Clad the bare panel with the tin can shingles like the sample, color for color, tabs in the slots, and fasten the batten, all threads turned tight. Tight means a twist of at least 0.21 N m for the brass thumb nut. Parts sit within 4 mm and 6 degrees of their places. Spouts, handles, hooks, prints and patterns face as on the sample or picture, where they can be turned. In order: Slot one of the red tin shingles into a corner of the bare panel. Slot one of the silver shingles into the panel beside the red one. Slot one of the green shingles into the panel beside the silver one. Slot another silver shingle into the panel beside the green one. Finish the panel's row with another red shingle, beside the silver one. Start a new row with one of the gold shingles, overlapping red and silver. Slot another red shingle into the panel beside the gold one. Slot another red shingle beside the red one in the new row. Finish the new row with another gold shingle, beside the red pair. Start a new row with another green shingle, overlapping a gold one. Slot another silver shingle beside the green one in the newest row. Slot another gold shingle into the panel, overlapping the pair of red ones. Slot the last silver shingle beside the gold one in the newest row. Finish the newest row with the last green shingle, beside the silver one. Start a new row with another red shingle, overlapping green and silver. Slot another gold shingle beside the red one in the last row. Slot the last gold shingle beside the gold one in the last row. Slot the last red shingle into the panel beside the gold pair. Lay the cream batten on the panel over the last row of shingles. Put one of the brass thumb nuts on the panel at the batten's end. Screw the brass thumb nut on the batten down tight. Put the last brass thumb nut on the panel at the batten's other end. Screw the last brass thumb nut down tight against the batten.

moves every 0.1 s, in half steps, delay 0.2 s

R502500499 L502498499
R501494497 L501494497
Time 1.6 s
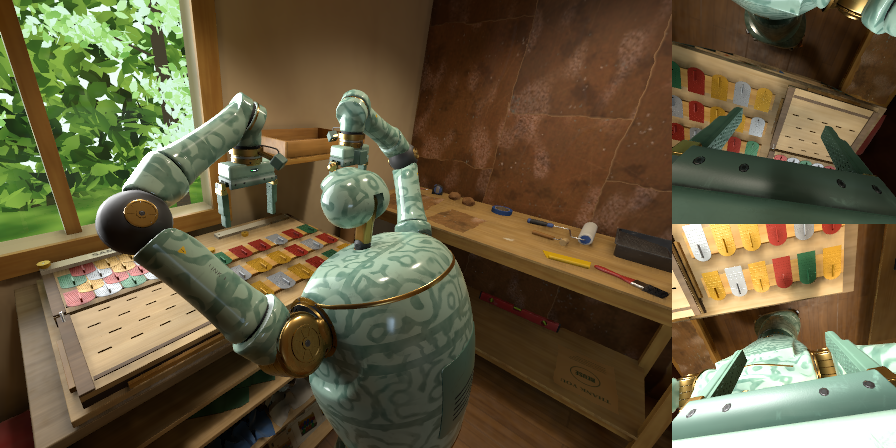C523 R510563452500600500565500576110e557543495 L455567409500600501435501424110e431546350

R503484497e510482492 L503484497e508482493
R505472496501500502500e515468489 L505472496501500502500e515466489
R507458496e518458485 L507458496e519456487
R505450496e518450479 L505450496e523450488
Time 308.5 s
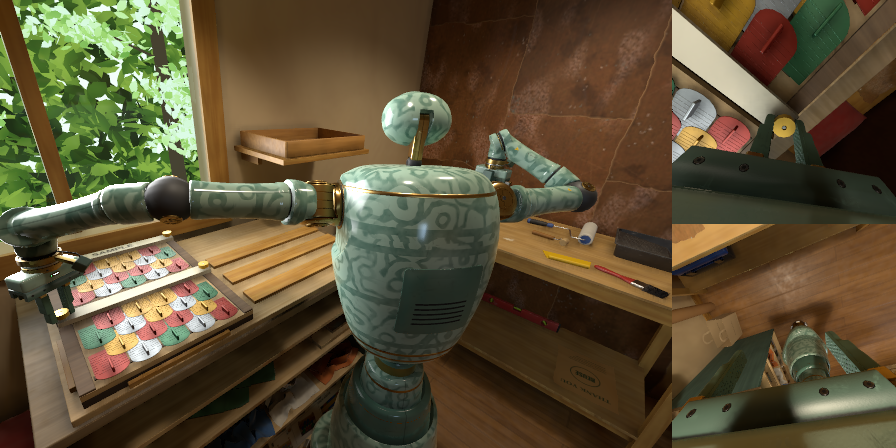C523 R645585519499600500565500424110e686560467 L351624387500600500457500410027e421553391

L499500498499584498500
L499500498500554500500
L499500498500540500500
L499500498500538500500
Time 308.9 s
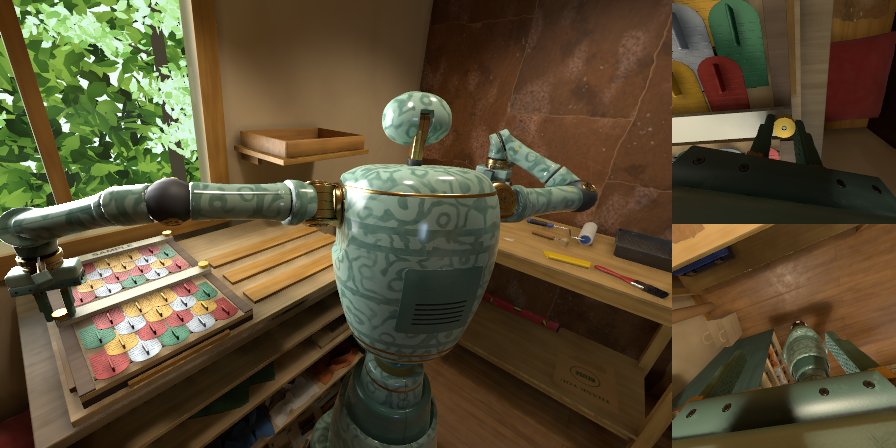C523 R645585519499600500565500424110e686560467 L351624387500600500408500460027e421553391

L499500498499538498500
L499500498499542498500
L499500498499570498500e501508497
L499500496499600498500
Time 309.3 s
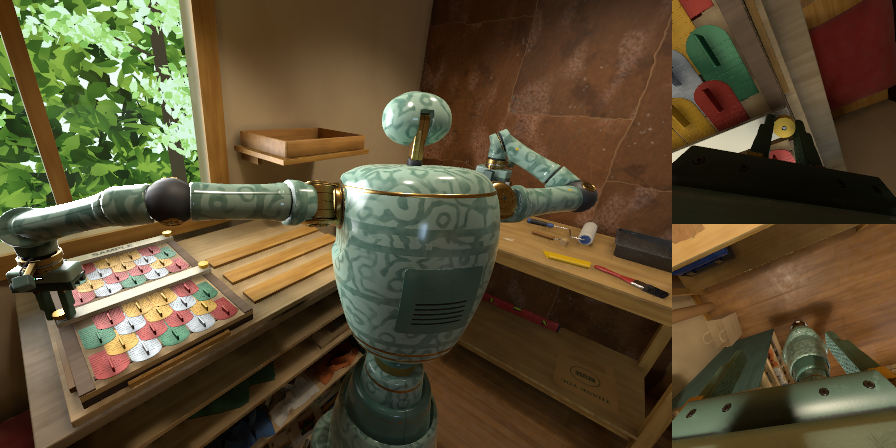C523 R645585519499600500565500424110e686560467 L351624387500600500401500489027e421553391

L499500496501612497500
L497500497501610497500
L497500497500582500500
L497500497498554501500
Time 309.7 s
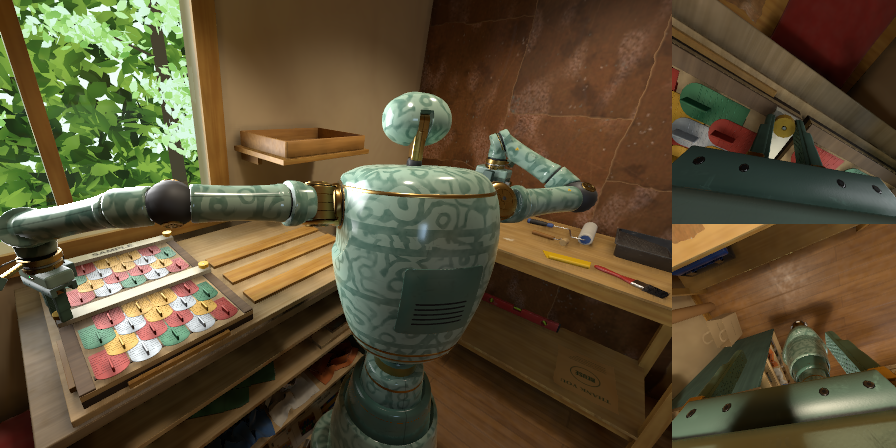C523 R645585519499600500565500424110e686560467 L351624387500600501419500559027e421554391

L497500497500542500500
L497500497500538500500
L497500497500538500500
L497500497500542500500
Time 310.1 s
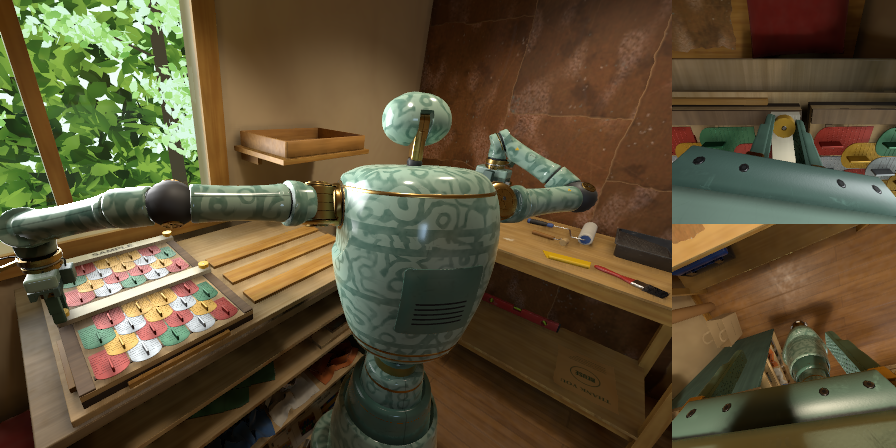C523 R645585519499600500565500424110e686560467 L351624387501600501451500587027e421554391

L497498497500570500500
L497498497500600500500e502504495
L497500497500612500500
L497500497500616500500
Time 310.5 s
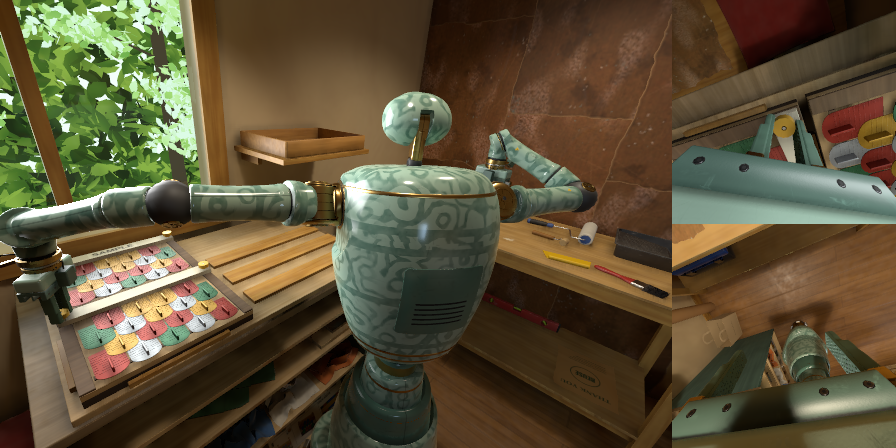C523 R645585519499600500565500424110e686560467 L351624387501600500495500600027e421554390

L500500500500500500500
L502500499500452500490
hold
hold
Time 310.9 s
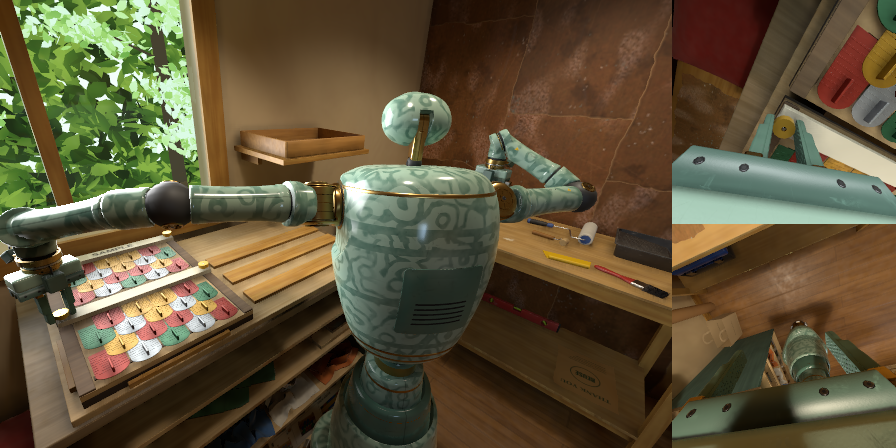C523 R645585519499600500565500424110e686560467 L351625386501600501529499596027e421554390

L499500498500498500504
L499500498500498500490
L500500500498500501500
hold
L500500500500504500500
L499500498500508500500
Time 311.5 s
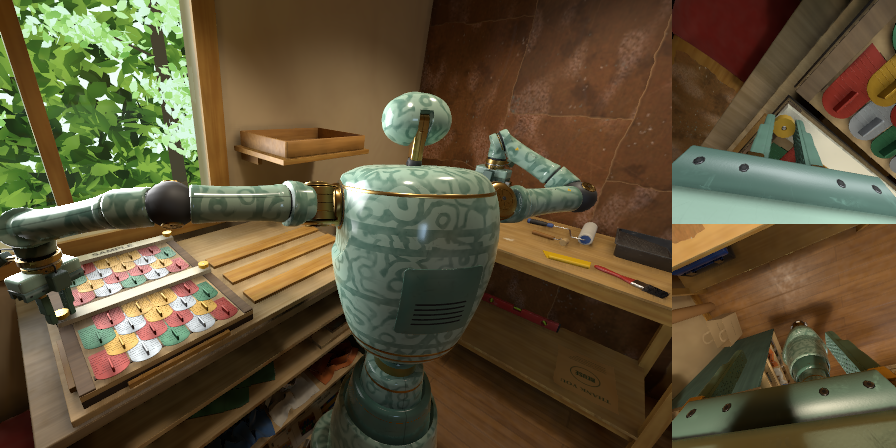C523 R645585519499600500565500424110e686560467 L351625386500600501528499596026e421554390

L499500498500510500500
L500500500500510500500
hold
hold
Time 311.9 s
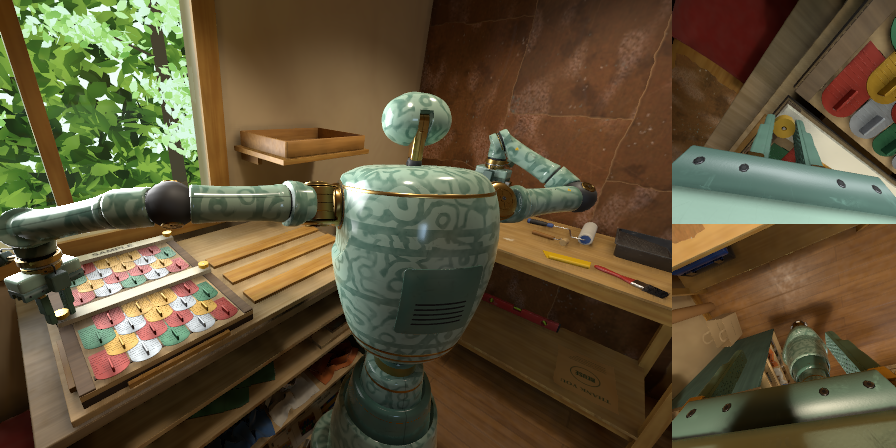C523 R645585519499600500565500424110e686560467 L351625386501600501531499595027e421554390

L500500500500504500518
hold
hold
hold
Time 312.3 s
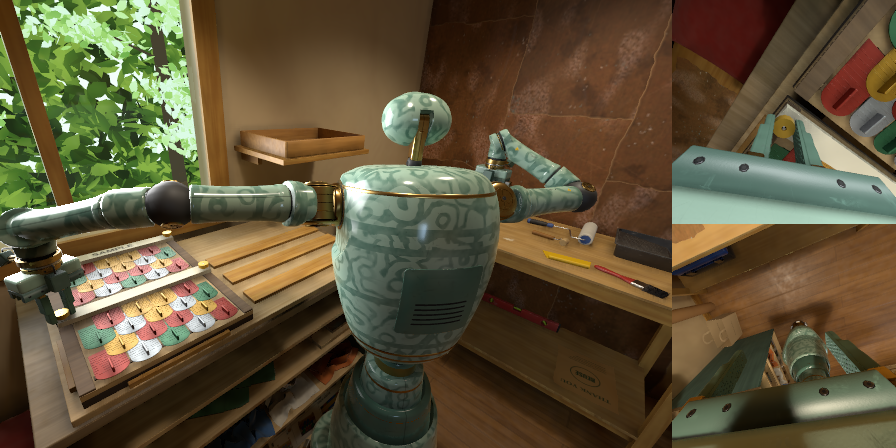C523 R645585519499600500565500424110e686560467 L351625387500600501533499594044e421554390

L502496499
L500484500
L499468498
L501448497
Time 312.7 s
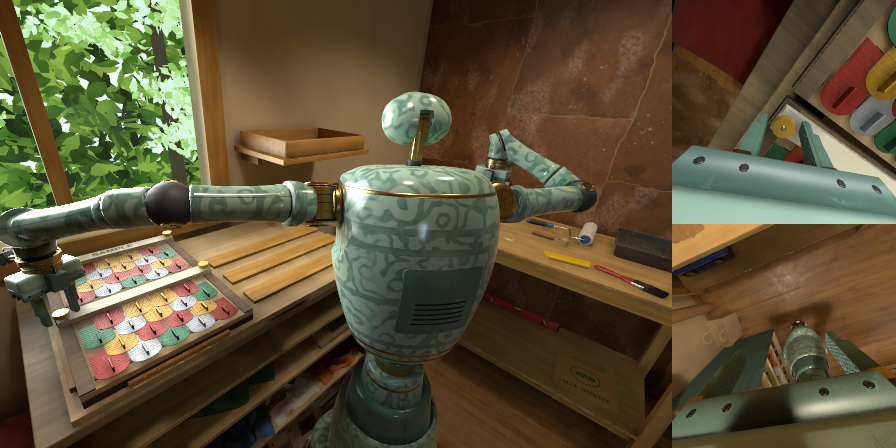C523 R645585519499600500565500424110e686560467 L351624387501600501534499594044e421553390

L509434497
L530428490e532448464
L550426481e549438445
L563432474e560436441
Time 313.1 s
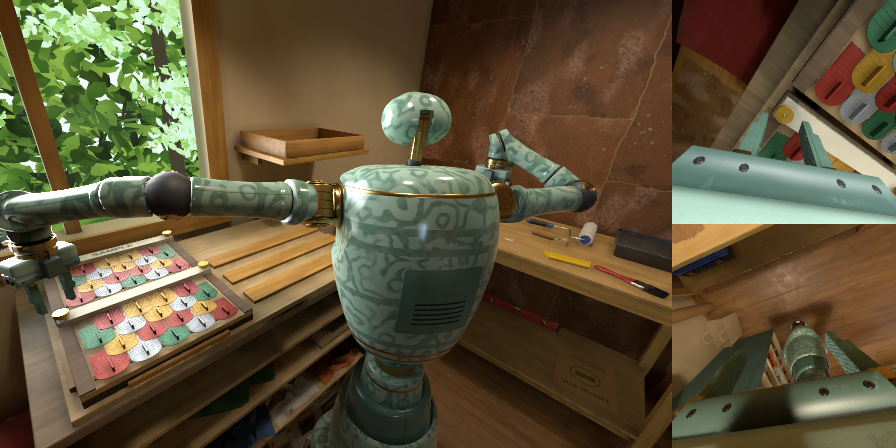C523 R645585519499600500565500424110e686560467 L352612386500600500534500594044e425545386

L566444476e561446450
L553460482
L536476488501498497500
L517490494
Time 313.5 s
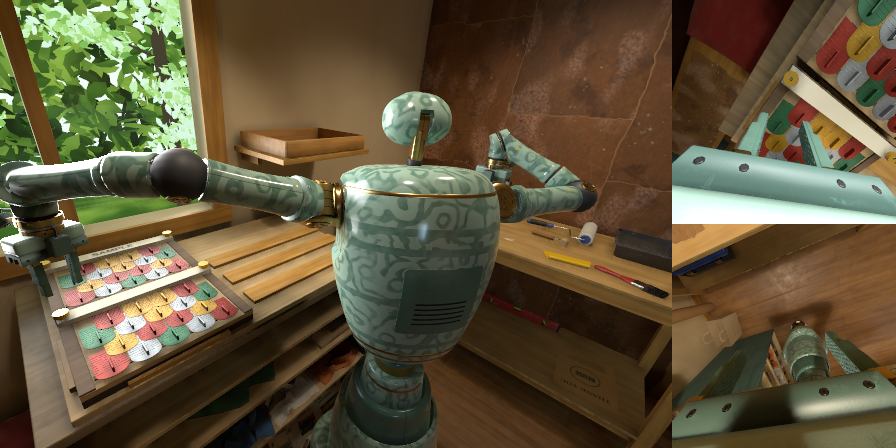C523 R645585519499600500565500424110e686560467 L366598381500600500534500594044e438533375

hold
hold
hold
hold
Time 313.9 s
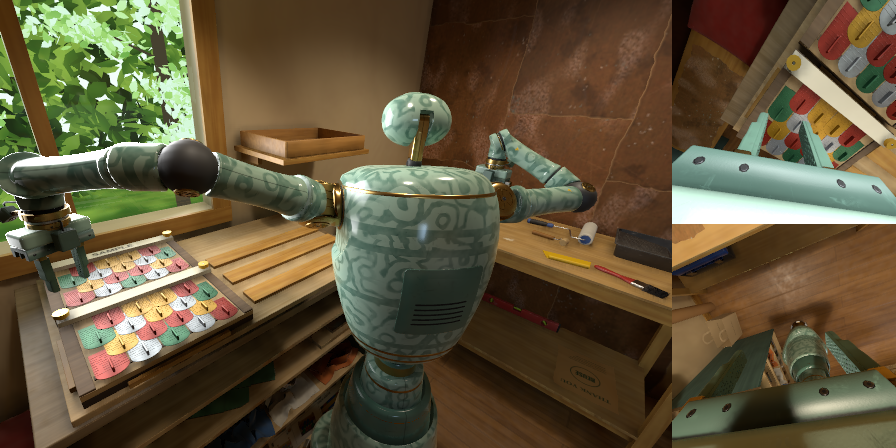C523 R645585519499600500565500424110e686560467 L369596380501600500534499594044e440531374

hold
L499500498
hold
hold
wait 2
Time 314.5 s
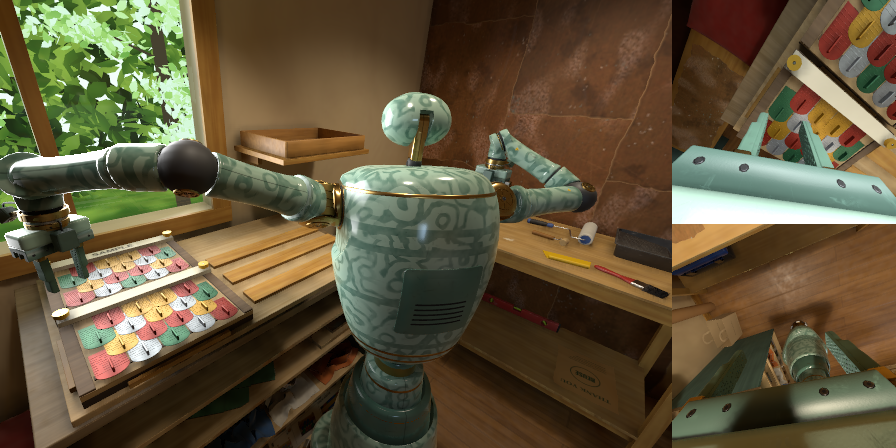C523 R645585519499600500565500424110e686560467 L369596380501600501534499594044e440532375

hold
hold
hold
hold
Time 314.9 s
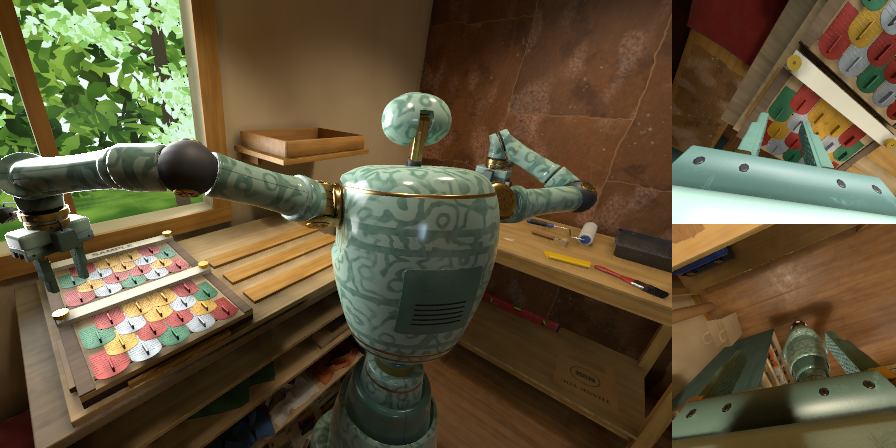C523 R645585519499600500565500424110e686560467 L369596380501600501534499594044e440532375

hold
hold
hold
hold
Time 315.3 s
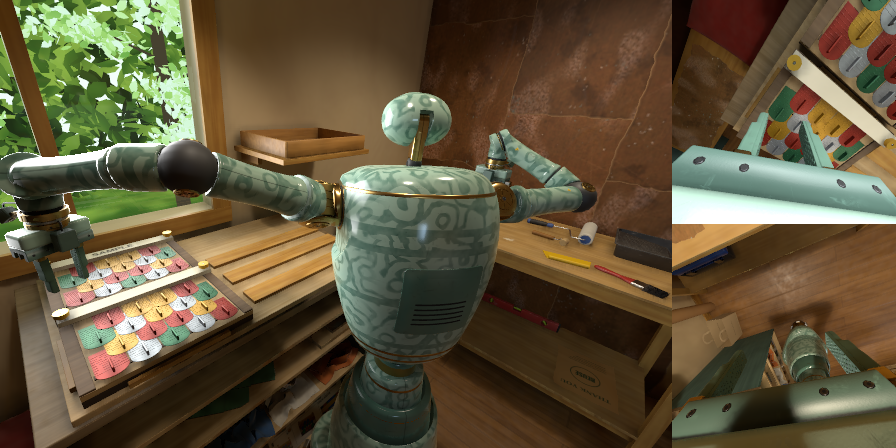C523 R645585519499600500565500424110e686560467 L369596380501600501534499594044e440532375

done
